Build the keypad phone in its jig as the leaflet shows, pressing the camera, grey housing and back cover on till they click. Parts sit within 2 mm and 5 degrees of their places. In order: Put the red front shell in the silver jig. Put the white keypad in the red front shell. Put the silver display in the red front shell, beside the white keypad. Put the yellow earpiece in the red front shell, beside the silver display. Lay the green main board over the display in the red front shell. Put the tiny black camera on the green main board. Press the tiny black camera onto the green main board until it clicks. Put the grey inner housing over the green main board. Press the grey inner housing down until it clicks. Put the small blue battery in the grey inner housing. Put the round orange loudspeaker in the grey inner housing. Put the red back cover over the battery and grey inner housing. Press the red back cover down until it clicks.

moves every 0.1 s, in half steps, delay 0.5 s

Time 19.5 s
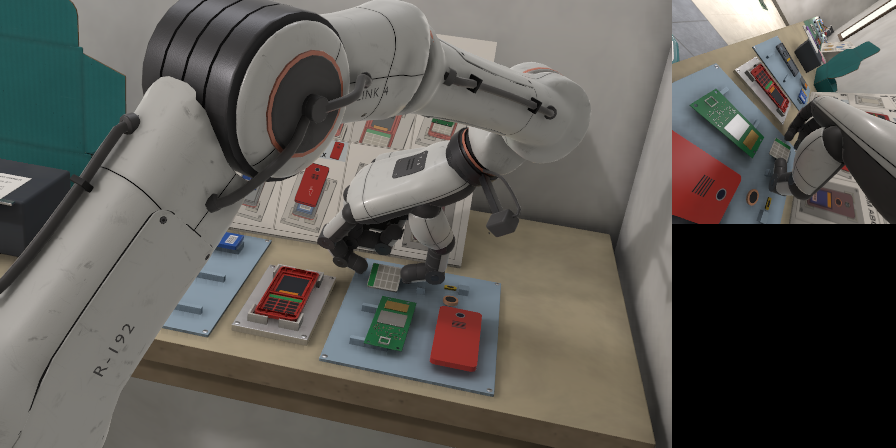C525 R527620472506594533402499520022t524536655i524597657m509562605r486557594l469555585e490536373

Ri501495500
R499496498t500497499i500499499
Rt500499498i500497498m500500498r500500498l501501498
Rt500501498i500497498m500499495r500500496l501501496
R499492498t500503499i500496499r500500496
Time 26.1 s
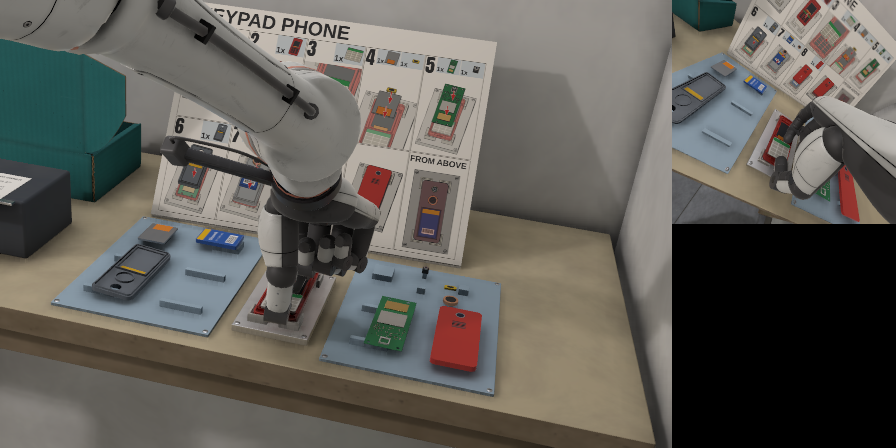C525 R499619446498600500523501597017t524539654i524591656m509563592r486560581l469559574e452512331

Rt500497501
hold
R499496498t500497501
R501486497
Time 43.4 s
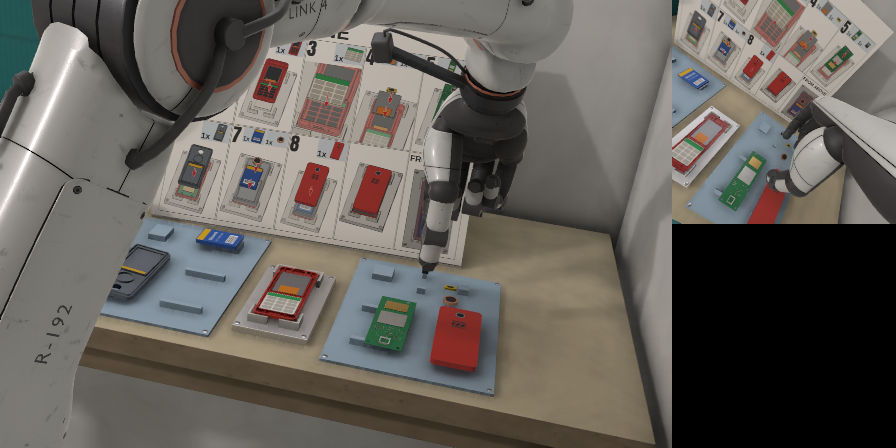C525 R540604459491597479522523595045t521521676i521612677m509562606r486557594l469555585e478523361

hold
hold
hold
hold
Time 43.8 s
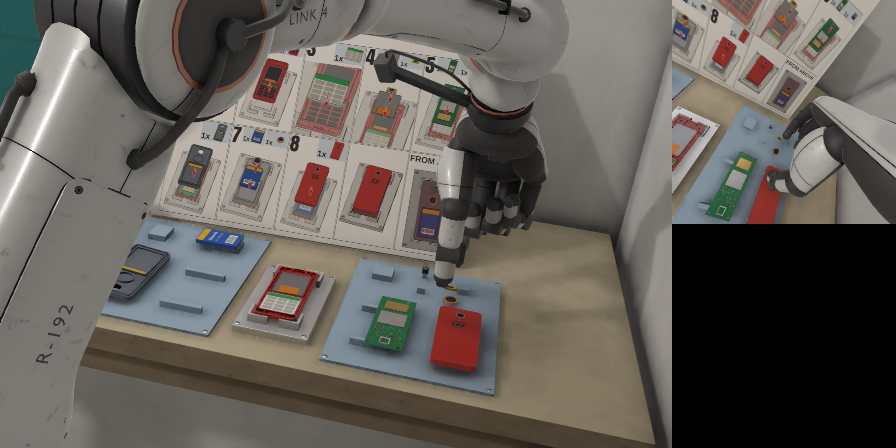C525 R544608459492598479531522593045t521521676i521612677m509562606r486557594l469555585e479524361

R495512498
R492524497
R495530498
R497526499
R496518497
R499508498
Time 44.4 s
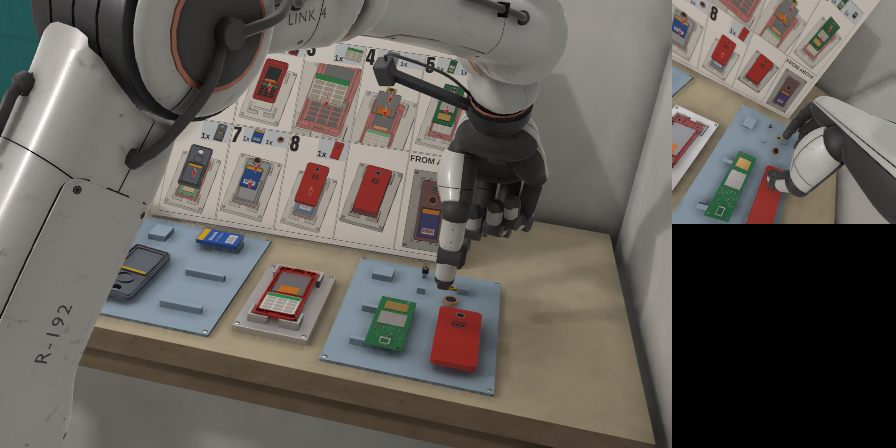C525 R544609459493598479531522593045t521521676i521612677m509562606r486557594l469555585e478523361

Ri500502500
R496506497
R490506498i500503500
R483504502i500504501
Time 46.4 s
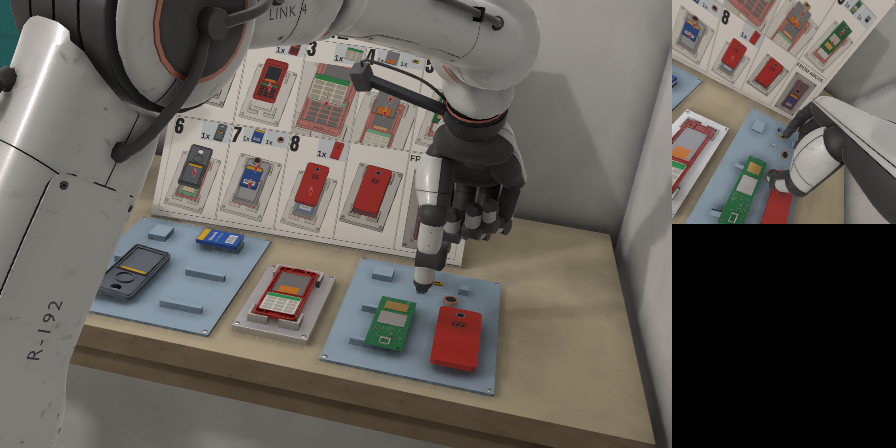C525 R539610461493598480531522593045t521521676i521613676m509562606r486557594l469555585e476522361

R506498504505498497500t501507489i502489480
R506498504508498498500t502510480i502490482
R505498506508498498500t500504489i502491491
R507500505507498496500t500504490i501490498
R507502505509498496500t501508496i502488500
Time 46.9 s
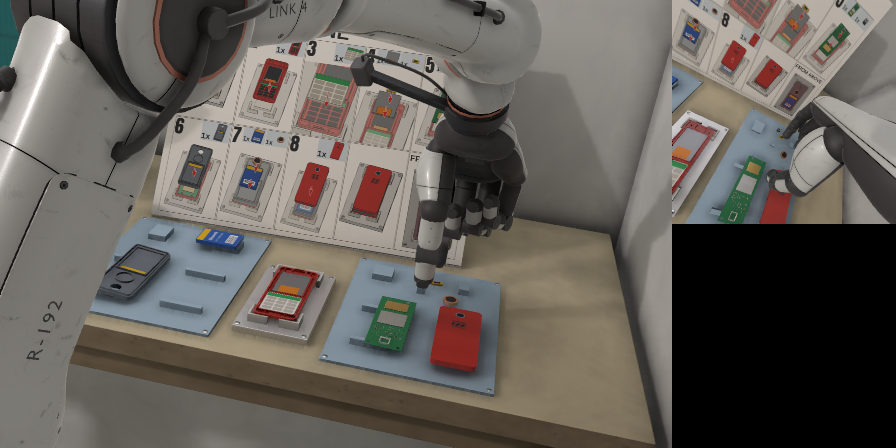C525 R540609461493598480531521593043t522522675i521610674m509562606r486557594l469555585e476522360

R508506507512496497500t502511496i502488500
R511508508514494497500t501509499i500495500
R511512508514496497500t500506500i500495500
R511512508513496496500t500508500
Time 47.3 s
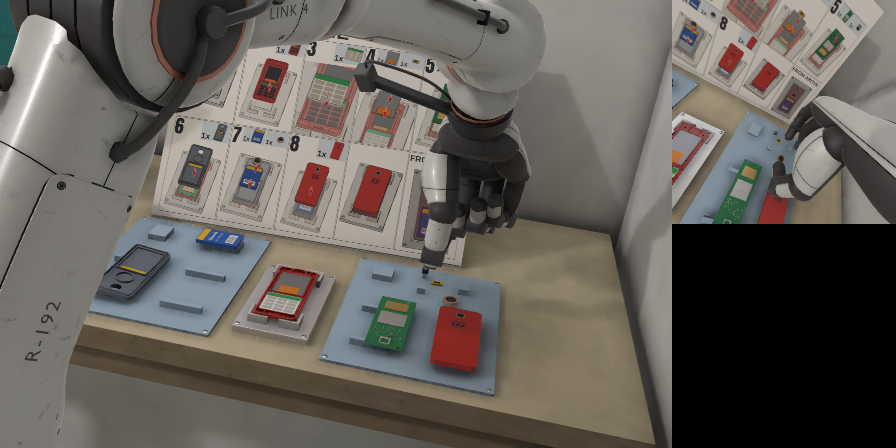C525 R541609463495599485529515594027t523531658i524595657m509562606r486557594l469555585e476522360

R508512507512496497500t500508500
R507512505510498497500t500499499i500497499m500500499
R505510502t501500499i501495498m500500496r500501496l501501497
R503510501504500498500t500502500i500499500m500501500r499500500l501500500
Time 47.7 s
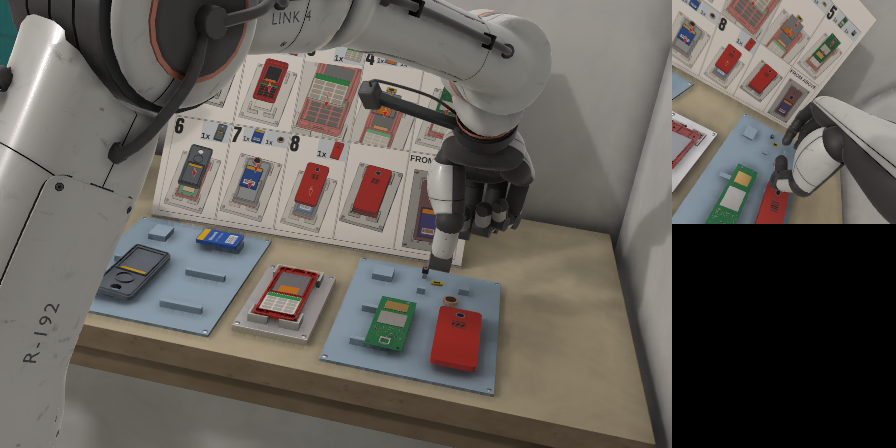C525 R544612466498600494527506596010t524542655i525586657m509562606r486557594l469555585e477522359

R501510502t500502500i500499500m500500501r500500501
R501510502502500499500t500504499i500498499m500500499r500500499l500500499
R500506500t500500501i500501500m500500501r500500501l500500501
R499504498502498499500t500502501l500500501
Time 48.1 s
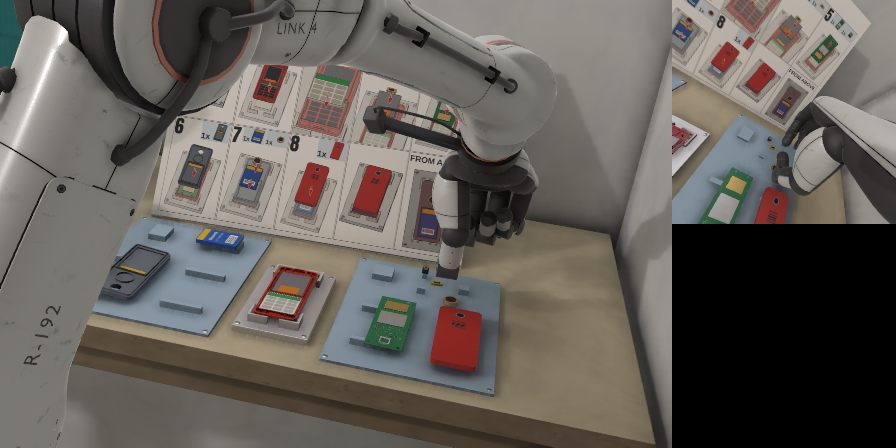C525 R546615467500600501525500597004t524546654i526581656m509561604r486557593l470555584e477522358

R499502498
hold
R499500498
R499500498
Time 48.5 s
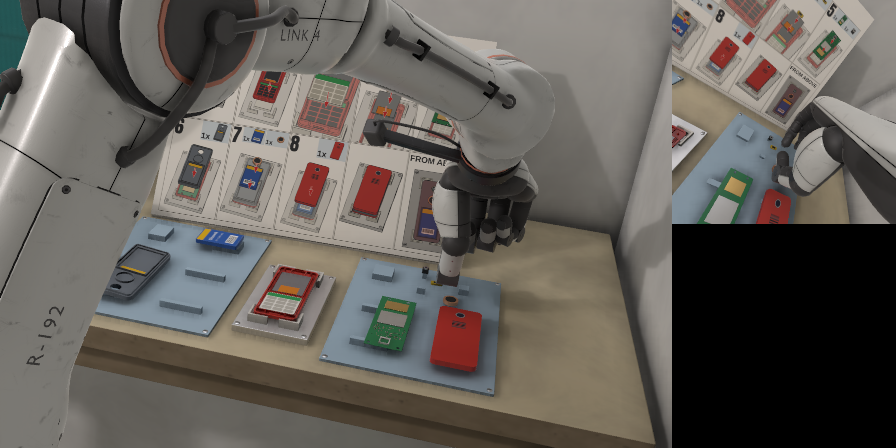C525 R546617468501600502525498597000t524550654i526580656m509562603r486557592l470556583e478522359

hold
hold
hold
hold
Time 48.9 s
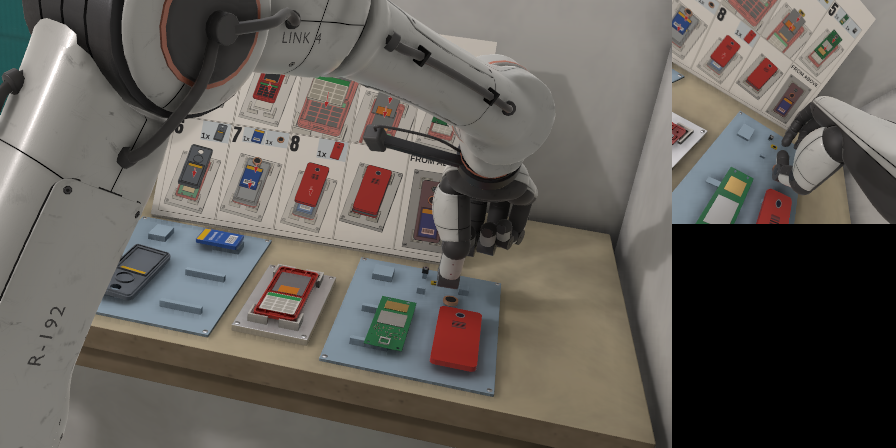C525 R546617468501600502524498597000t524551655i526582656m509562605r486557594l470555585e478522359

hold
R496508506
R494518514502498499500
R492522515
R494518510503498501500
R495512504
R500506500
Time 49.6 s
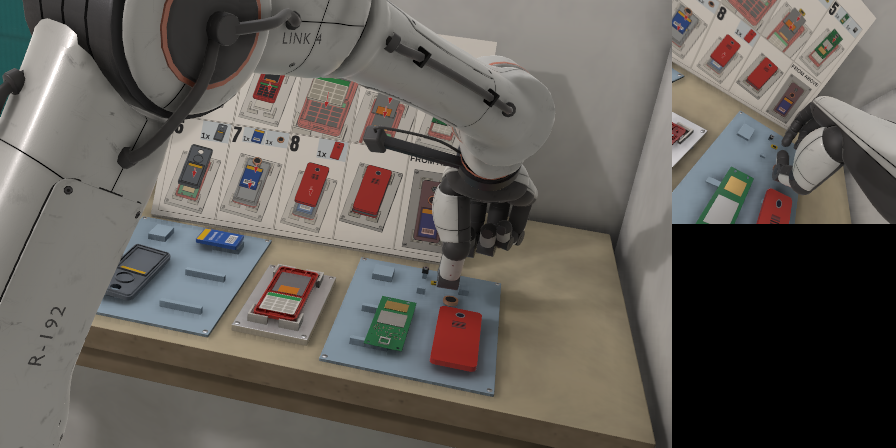C525 R546618469501600502524497597000t524551655i526582656m509562605r486557594l470555585e478523360

R499502498
hold
hold
Rt500502500i500498500
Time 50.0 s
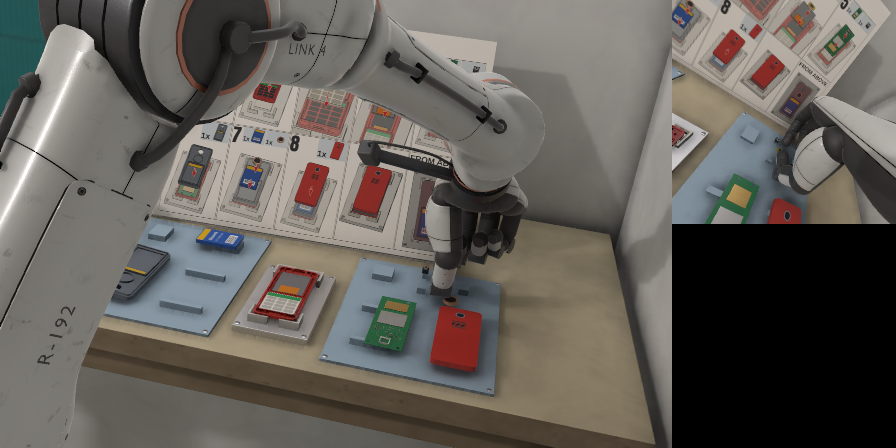C525 R545623471500600503522497597000t524551655i526582656m509562605r486557594l470555585e479524361

Rt500505500i500495500
hold
Rt500504500i501496500
Rt500503500i501496500
R499500498t500499500i500499500
Rt500501498i500498498m500500498r500500497l501501498
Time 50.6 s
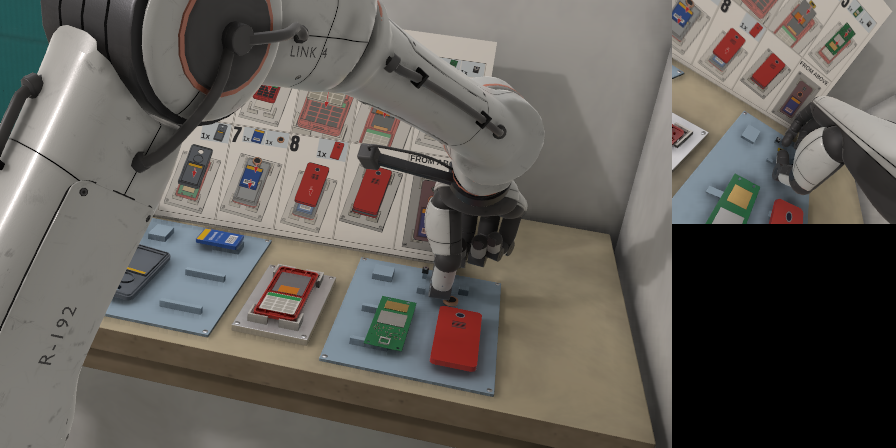C525 R545623472500600504523496597000t524553654i526580656m509562605r486557594l470555585e480524362

Rt500502498m500499495r500500496l501501496
Rt500503499i500498499r500500496
R499492498m500500495r500500496l501500496
R499486498m500500496r500500496l500501497
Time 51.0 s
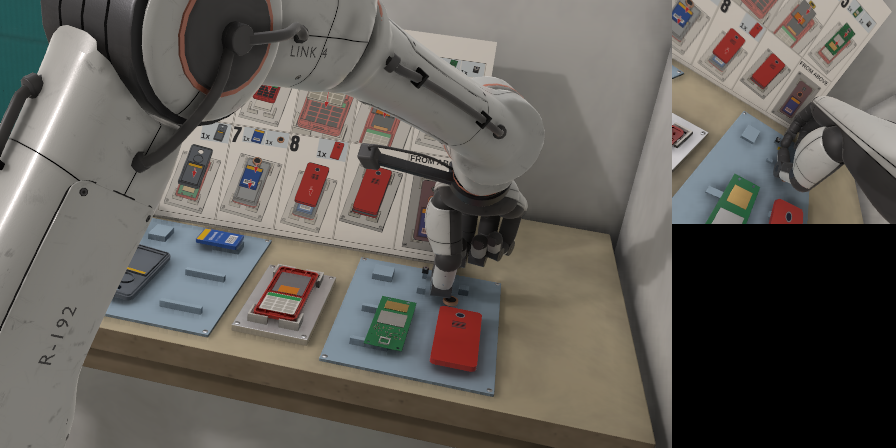C525 R545623472500600504523496597000t525556655i527578657m509562605r486557594l470555585e480524362

R499482498m500500496r500501496l500501497
R499482498t500502499m500501497l500501498
R499486498m500501499r500502499
hold
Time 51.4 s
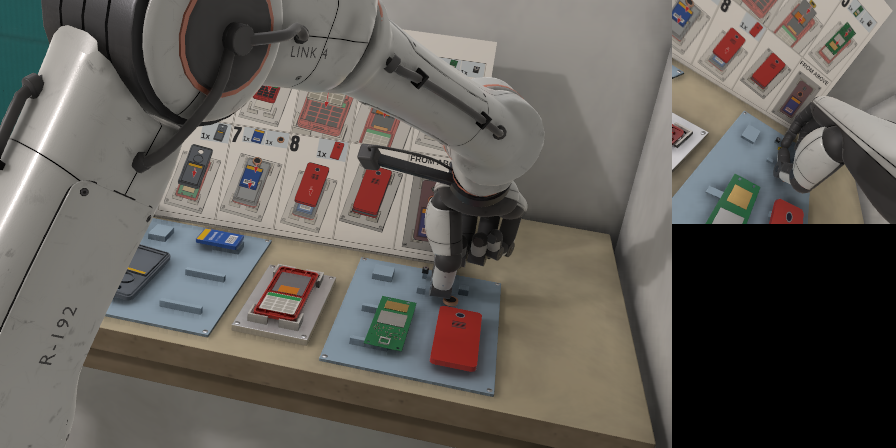C525 R545623472500600504523496597000t524555654i526578656m509561600r486557590l470556581e480524362

R499496498
hold
hold
hold
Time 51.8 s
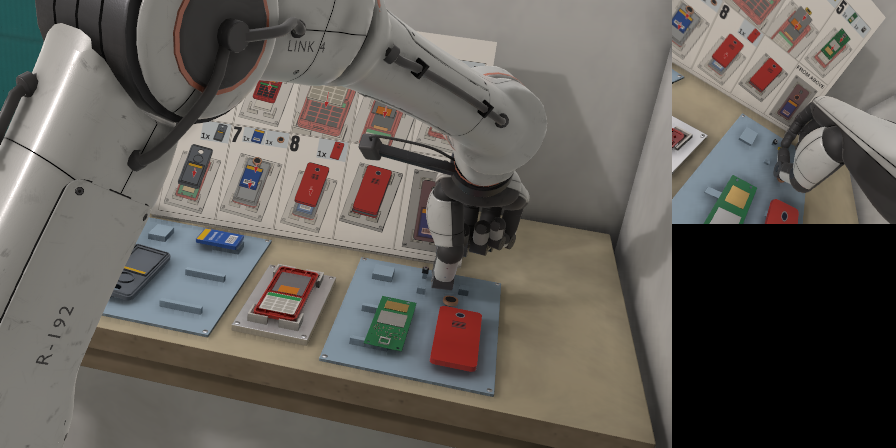C525 R545620472501600504522496597000t524555655i526578656m510562596r486558586l469557577e479524361

R492484497
R482468495
R458450492499500498500
R434446488497502499500
R413456487498504501500
R398478483498506501500
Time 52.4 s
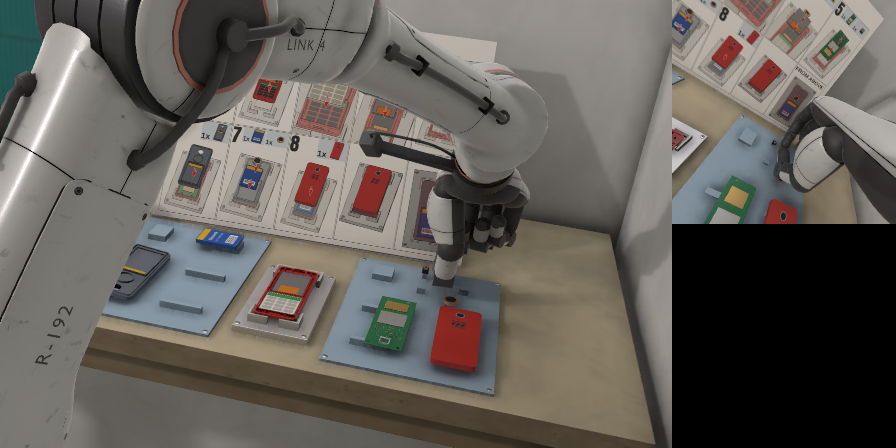C525 R545619472500600504523496597000t524555655i526578656m510562596r486559586l469558577e479523361

R391496482498506501500
R396504484498506501500
R411520486t501503499
R430534490500502500500r499500499
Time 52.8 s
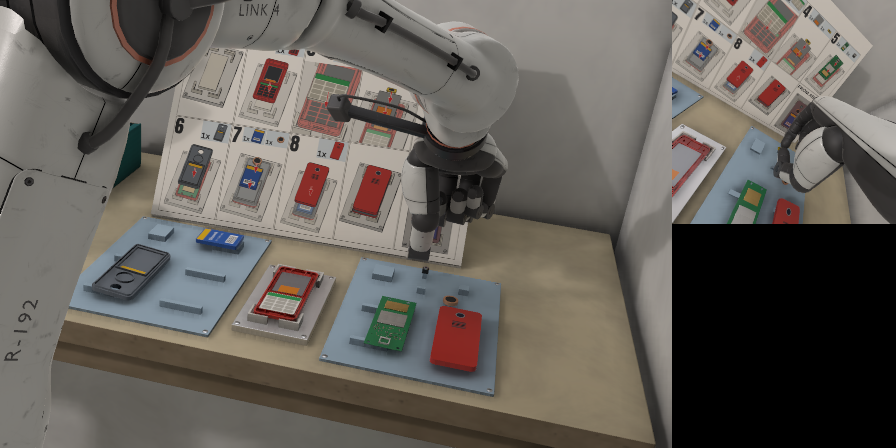C525 R532609469501600503524497597000t524555655i526578656m510562596r486559585l469558577e469518353

R454538492m500500499
R473528495l501500499
R488516497499500503500r500501499
R495510498t500502499
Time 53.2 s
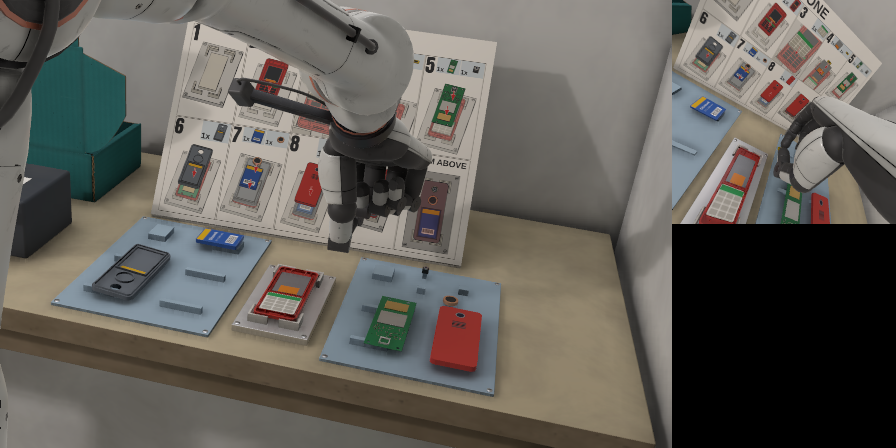C525 R510610466502600503528497596000t524556655i526578656m510562596r486559585l469558577e459514344

R499502498m499500501r500500501
Rl500500501
Ri500498500
hold
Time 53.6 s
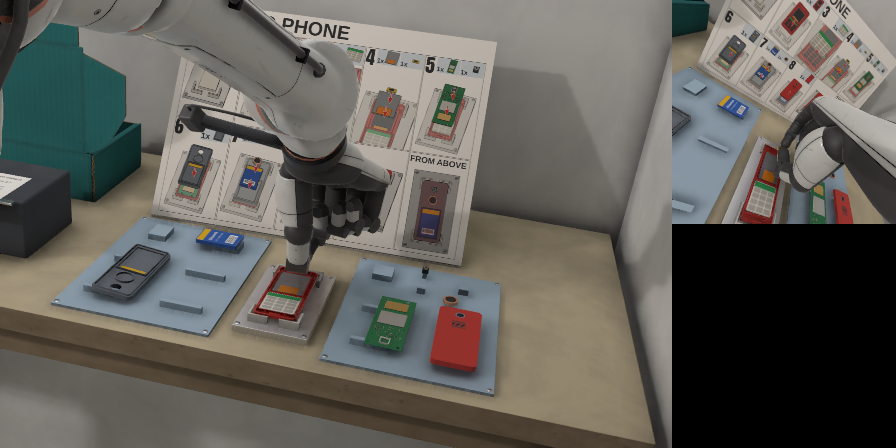C525 R503617465501600502529497596000t525556655i526578656m510562595r486559585l470558577e458514343

hold
hold
R500504500
R502508499499500498500
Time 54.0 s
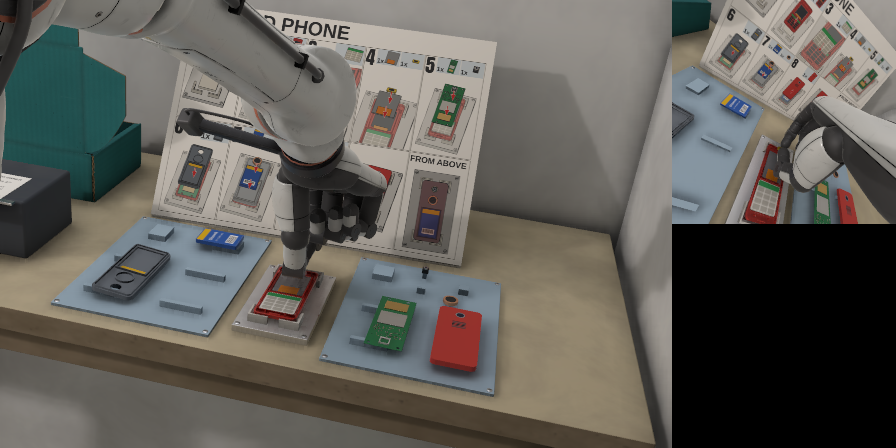C525 R503617465501600502529498596000t525556655i526578657m509562596r486559585l469558577e458514343

R501510497
hold
R499502498
hold
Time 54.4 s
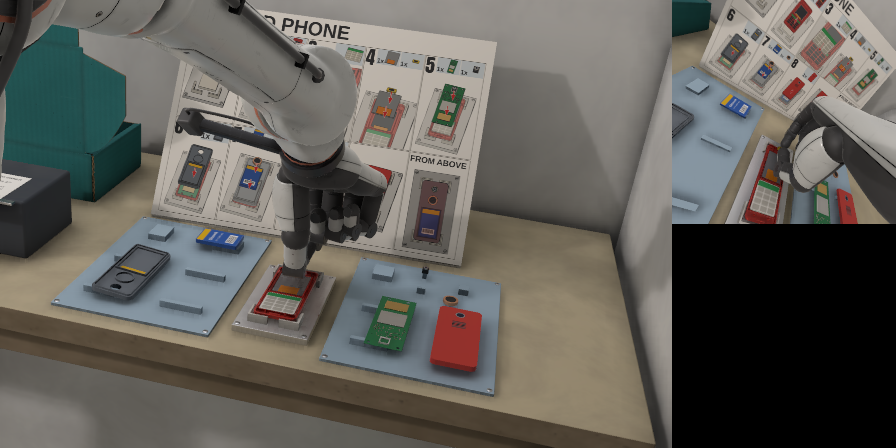C525 R503618465501600502529498596000t525556655i526578657m509562596r486559586l469558577e458514343

hold
hold
Rt500501499i500499499
Rt501500500i500499500
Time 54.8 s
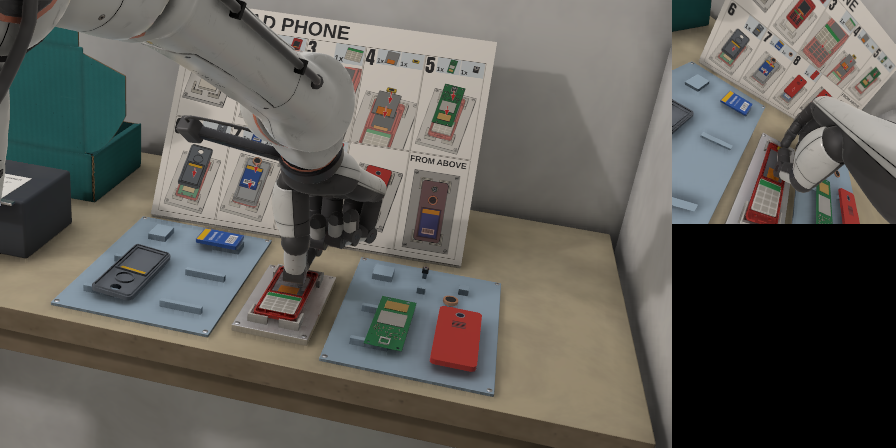C525 R503619465502600502529498596000t525556655i526578657m509562596r486559586l469558577e458514344

Rt500499500i500501500
Rt500498500i500502500
Rt500497500i500503500
Rt500496500i500504500m500500503r500500503l500499502
hold
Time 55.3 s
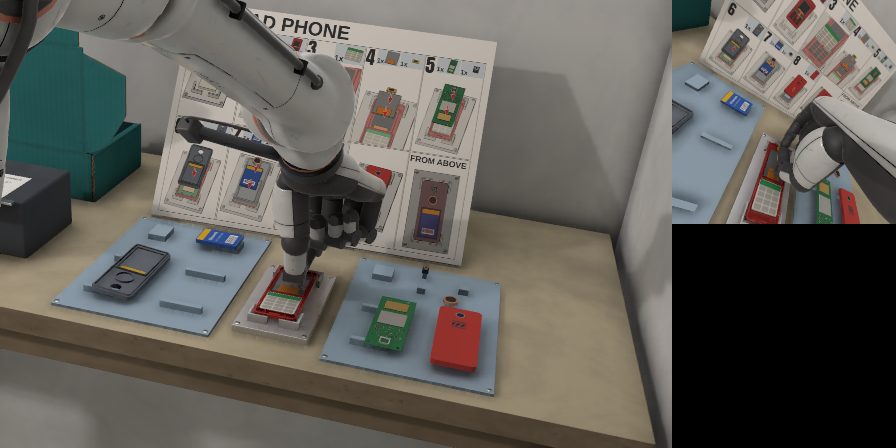C525 R503619465502600502529498596000t525556654i526578657m509562596r486559586l469558577e458514344

Ri499502500m500501505l500500502
Rm500500503r500500503l501500502
Rm500500503l501500502
R499492498m500500503r500500503l501500502
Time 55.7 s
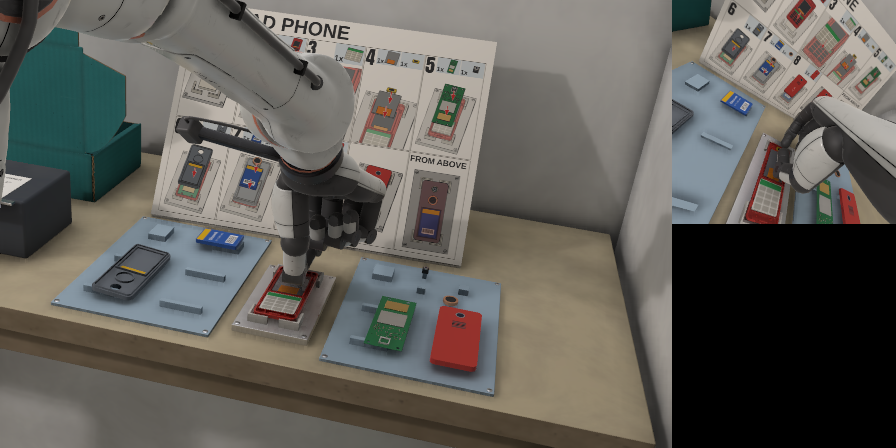C525 R503619465502600502529498596000t525553655i526580657m509562596r486559586l469558577e458514344

R500484496m500500503r500500502l500500502
R502478490m500500503r500499502l500500502
R505480482m500500503
R505486482m500500502r500499502l501499501
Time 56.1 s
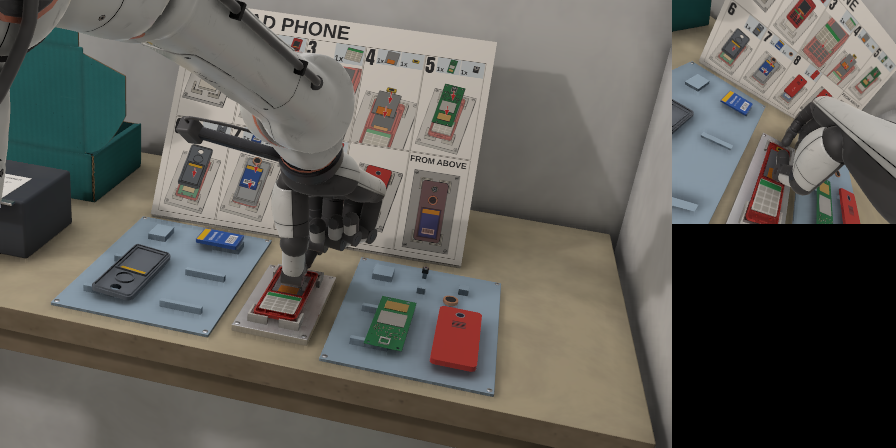C525 R503619465502600502529498596000t525551655i525583657m509562601r486559590l469557581e458514344

R505492487l501499501
hold
R501498497
hold
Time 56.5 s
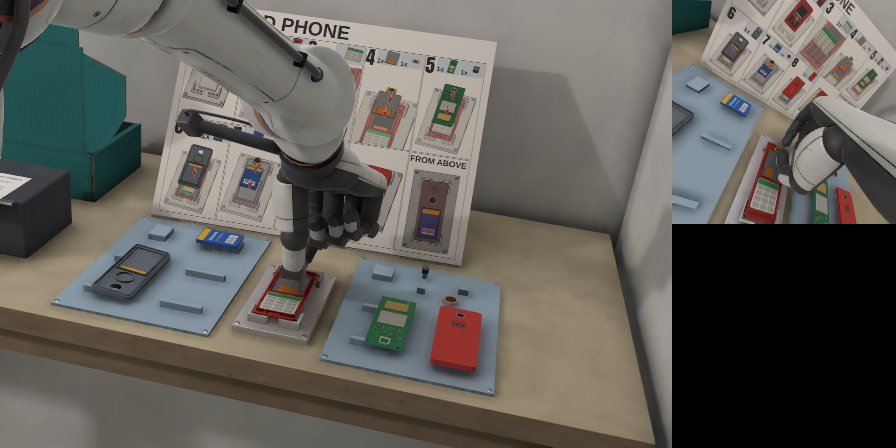C525 R503616464502600502529498596000t525551655i525583657m509562604r486558592l469557583e457513341

hold
R503488496500502500500t500494500i500505499
R505474493501506502500t500489500i499510499
R511460490499514503500t499484502i498515500
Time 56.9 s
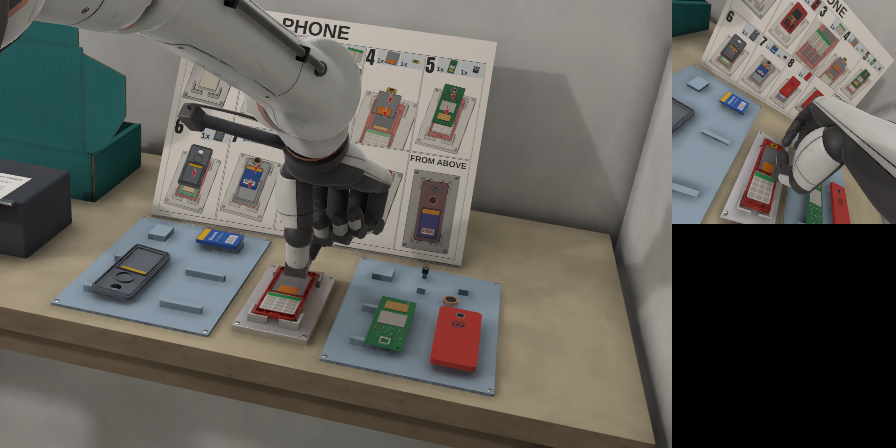C525 R504615461502600502529498596000t525551655i525583657m509561605r486557594l470556584e456513340

R515456486497524504500t498483506i497516506
R519458484495534504500t495484514i497517516
R523464482496544506500t498488518i498513518
R524476481495550507500
R526486481495554507500
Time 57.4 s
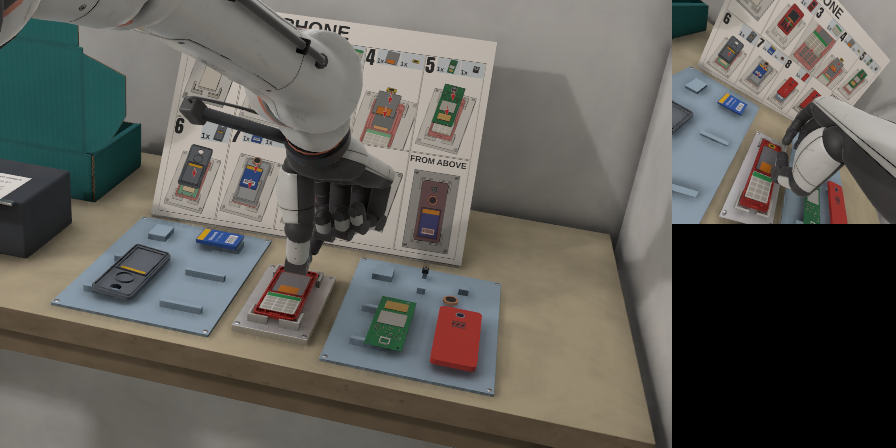C525 R505611460501600502532498595012t525543655i525590656m509562605r486557594l470556584e456513338

R528494480493558508500t500498502
R528498480493558508500t500499500
R526500481492558506500
R526500481492558506500
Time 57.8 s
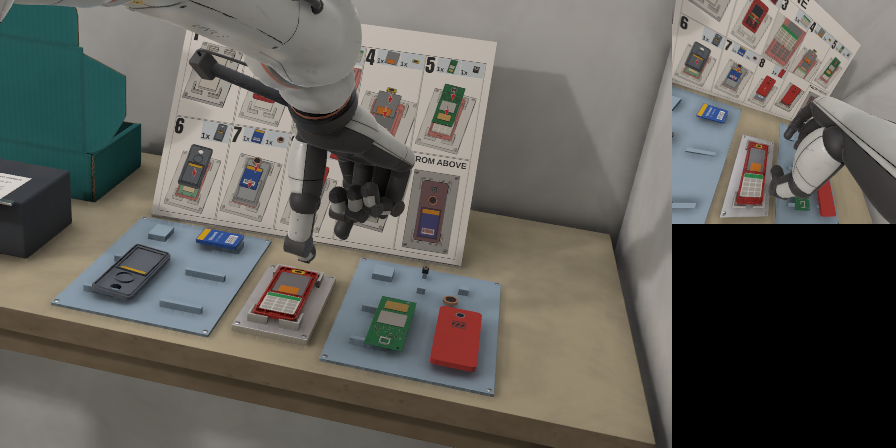C525 R509603457496600500557502582043t521523672i521612675m509562605r486557594l470556584e454512336

R525500479493558508500t500499500
R525502479493558508500
R525506479493554508500
R523510480495548507500
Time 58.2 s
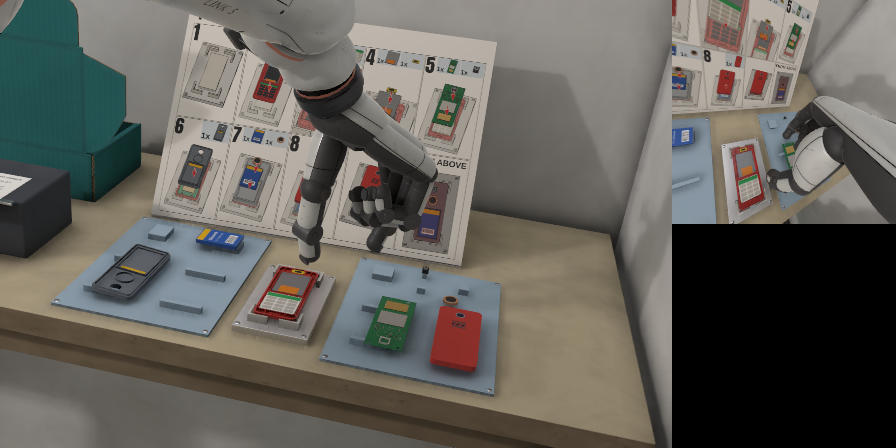C525 R514602453489599499586510549044t522521676i521612676m509562606r486557594l470556584e456513340

R522516481494540505500
R519518484495530504500
R514518489496518502500
R509516491498510501500
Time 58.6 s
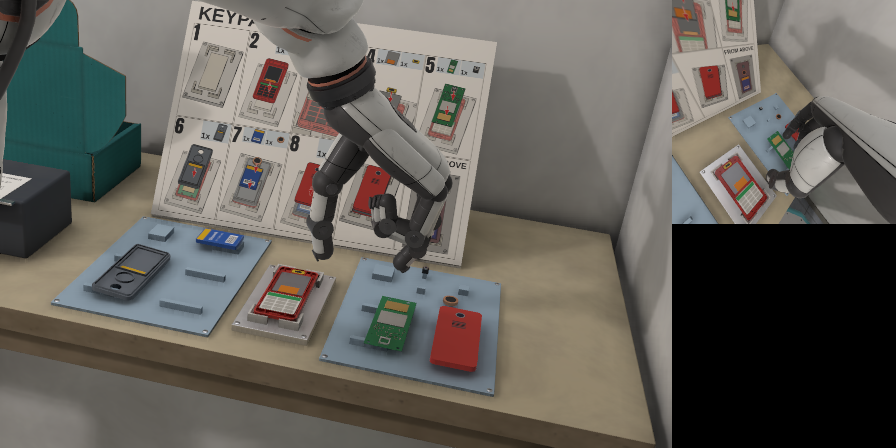C525 R519602449483599501598516513045t522521675i521612676m509562606r486557594l470556584e458514345

R504510494498504501500
R502506495
R501502497500500500500
hold
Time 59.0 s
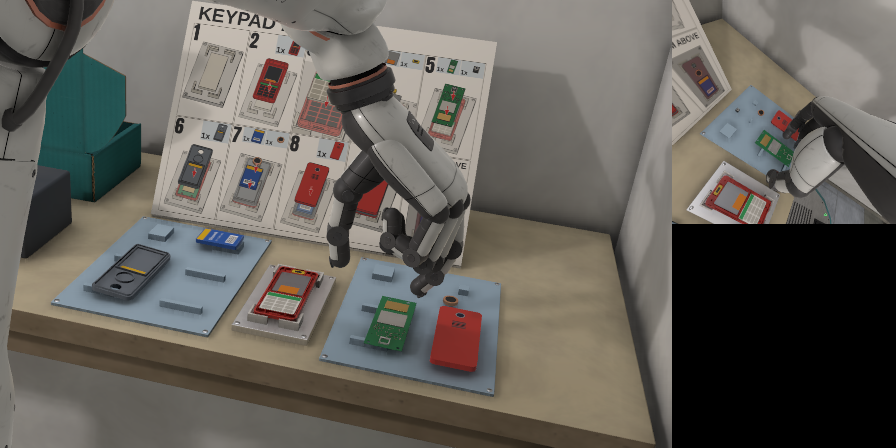C525 R523605445480598504596521482045t522521675i521612676m509562606r486557594l470556584e461516351

hold
hold
hold
R500510500
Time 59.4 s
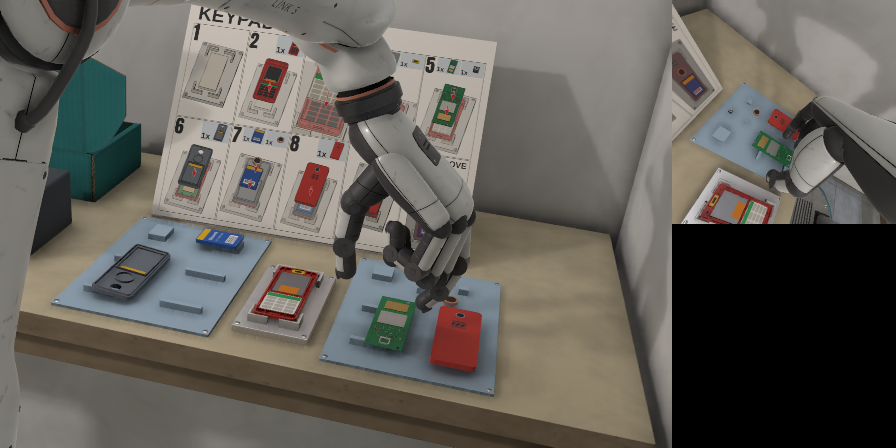C525 R525608444479598503595521477045t522521675i521612676m509562606r486557594l470556584e462516353

R500522500
R500528500
R499522498
R499514498
R499506498
R499502498
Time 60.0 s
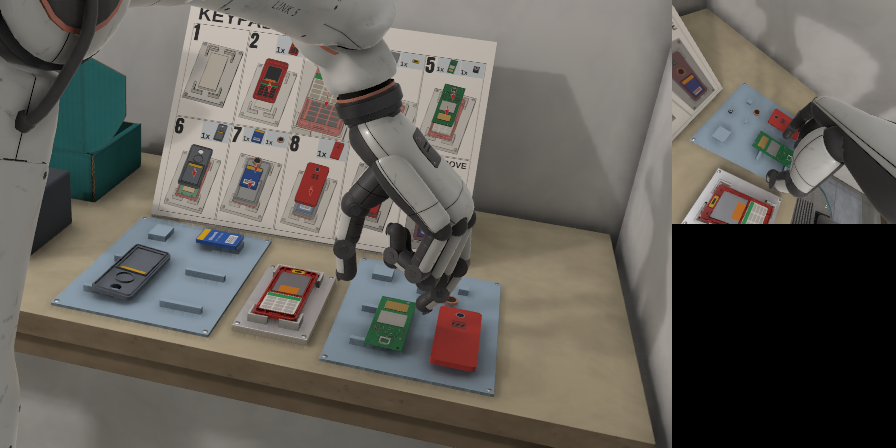C525 R525610444479598504595521477045t522521675i521612676m509562606r486557594l470556584e463517353

R499500498
R491500500
R483498502
R479498503
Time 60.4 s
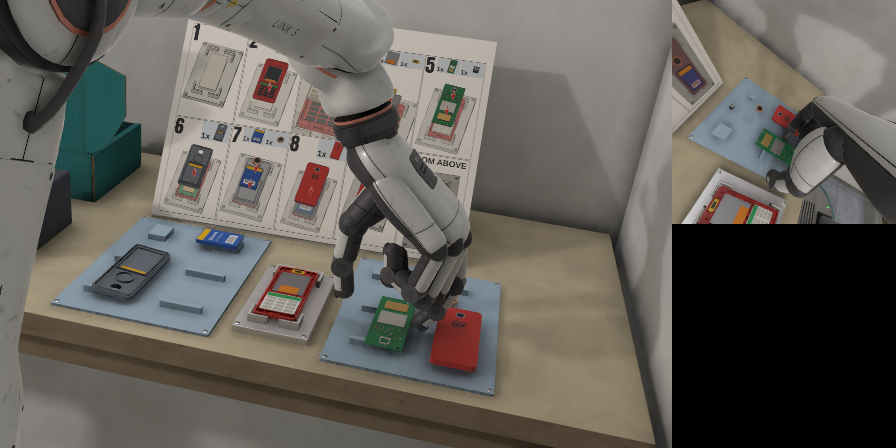C525 R525614444479598504595521477045t522521675i521612676m509562606r486557594l470556584e463517354

R479498503
R486498503
R491498500
hold
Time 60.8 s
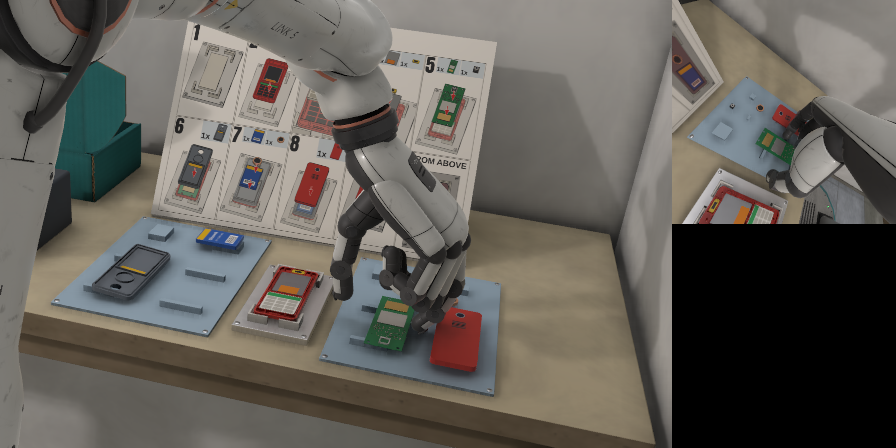C525 R524615444479598504595521477045t522521675i521612676m509562606r486557594l470556584e462517354

R499496498
R504486498
R505476497
R504472498
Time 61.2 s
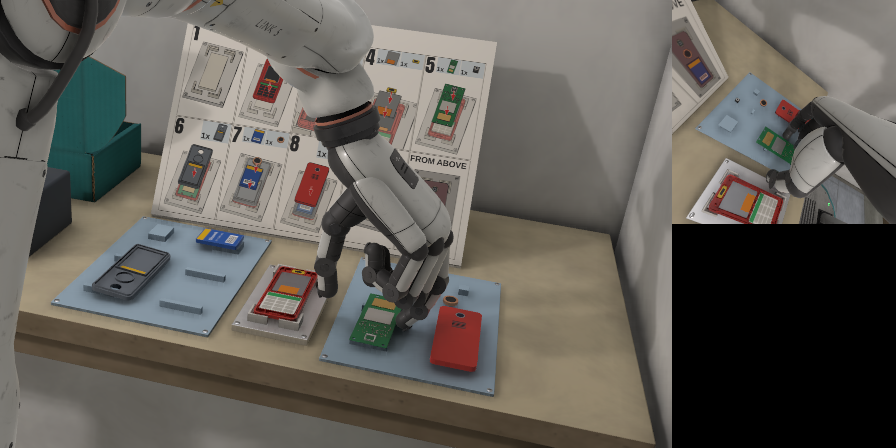C525 R520615445479598504595521477045t522521675i521612676m509562606r486557594l470556584e461517354

R501474497
R499480498
R499488498
hold
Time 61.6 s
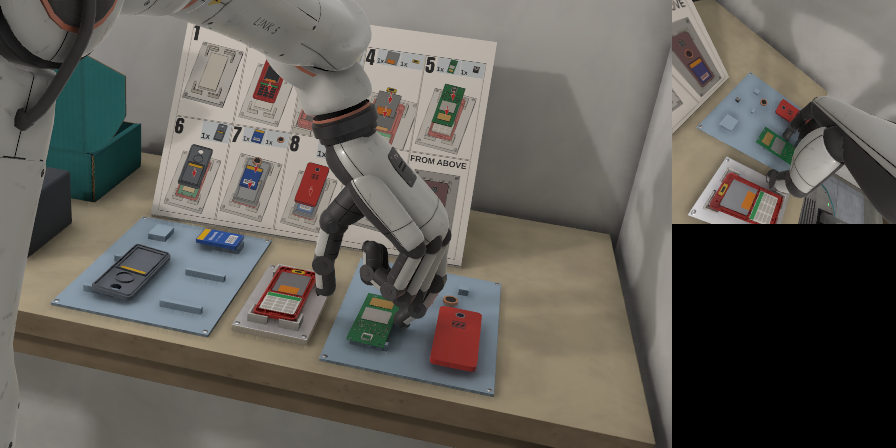C525 R520613445479598504595521477045t522521675i521612676m509562606r486557594l470556584e461516353

hold
hold
R499504498497500495500t500503496i500495490
R497508499496502487500t501508489i502489480
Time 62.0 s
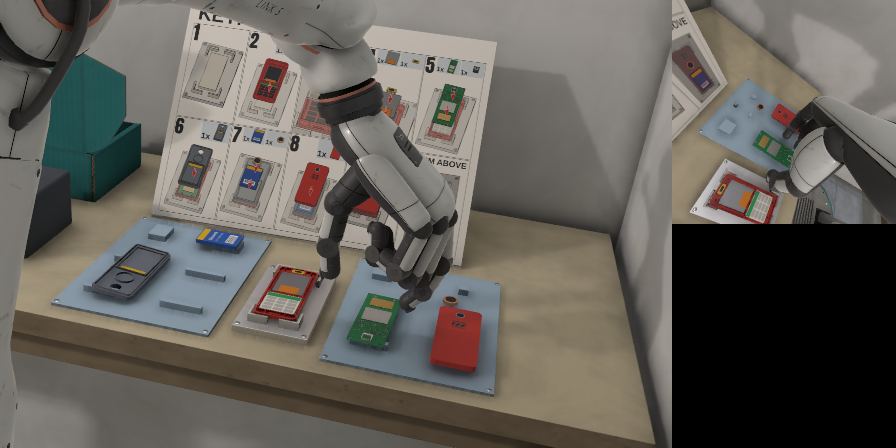C525 R520608445479598504595521477045t522521675i521612676m509562606r486557594l470556584e461516352

R494514501495502480500t501510480i502490482
R494518501496502478500t500504488i501497491
R495520503495502480500t500504491i500498499
R495520503497502484500t501505496i500500499m500500499r500500499
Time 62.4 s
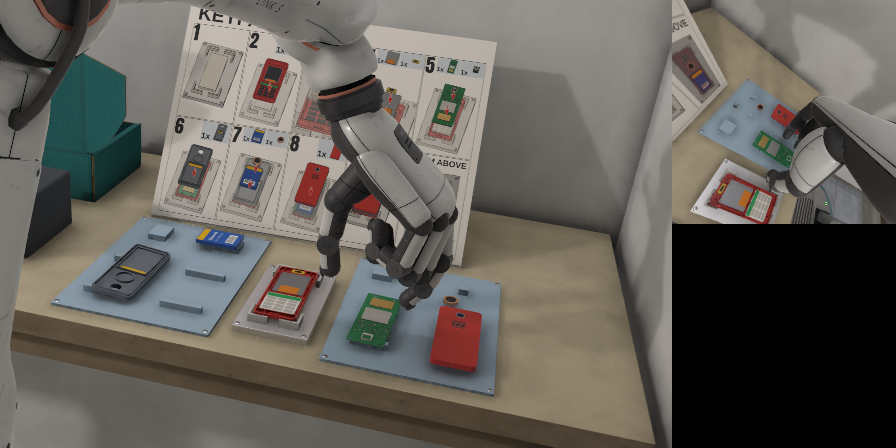C525 R521608445481598503595520477043t522522675i521610674m509562606r486557594l470556584e461516353

R497518499497500490500t501507496i500498499m500500496r500500496l500500497
R499516498499500494500t501501499i500499500m499500500r500499500l500500501
R500508500t500499501i500497500m500500501r499500500l501500500
R499504498t500498501i500500501r500500502l501500502
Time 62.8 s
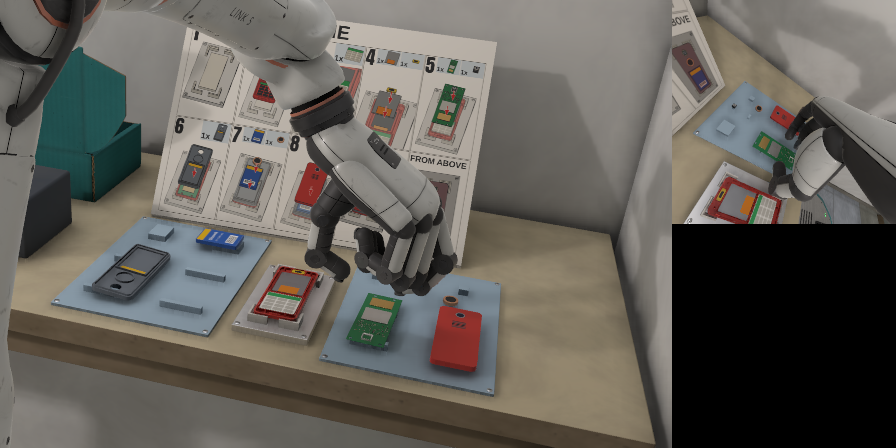C525 R520612445494600500597506475029t522531658i523600657m509562606r486557594l470556584e459516354

Rt500499500i500501500m500500501
hold
hold
hold
